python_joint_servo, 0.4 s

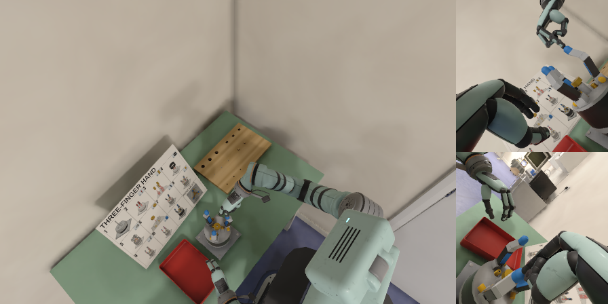R joints 35 24 -12 120 97 -111 22, 423 -78 1019, 7 18 -98, 39 90 19, 0, tips 18 37 68, 14 42 105, 5 37 62. L joints 44 61 -85 140 -21 -77 119, 378 95 955, 62 -32 -72, -64 32 -70, 24, tips 13 -21 104, 18 -58 105, 4 -58 105. Torso joints 284. Base. Camera 196 250 2086, 30 -44 -85, -84 -54 -1
right.servo_j([0.611, 0.426, -0.206, 2.102, 1.696, -1.936, 0.380])
right.gripper.move(0.000)
right.move_thumb(0.018, 0.037, 0.068)
right.move_index(0.014, 0.042, 0.105)
right.move_middle(0.005, 0.037, 0.062)
left.servo_j([0.766, 1.071, -1.482, 2.444, -0.370, -1.339, 2.085])
left.gripper.move(0.024)
left.move_thumb(0.013, -0.021, 0.104)
left.move_index(0.018, -0.058, 0.105)
left.move_middle(0.004, -0.058, 0.105)
torso.move(0.284)
base.move(0.000, 0.000, 0.000)

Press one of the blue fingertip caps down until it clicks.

right.servo_j([0.618, 0.439, -0.214, 2.103, 1.705, -1.942, 0.393])
right.move_index(0.015, 0.038, 0.104)
left.servo_j([0.768, 1.072, -1.481, 2.446, -0.366, -1.340, 2.083])
left.move_index(0.018, -0.058, 0.106)
